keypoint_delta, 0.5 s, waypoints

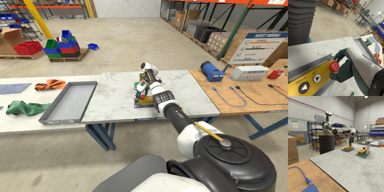R -11 571 557, 0 100 0, -80 0 -60, 46, tips 15 16 125, 24 77 125, 6 77 125, -10 40 66, -22 39 59. Base. Head -30 45. Camera 648, 0 71 70, 100 0 0

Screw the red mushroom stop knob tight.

R499500500493499494510500507t500504500i500493500m500493500r500500500l501500499 B500501500 E501500
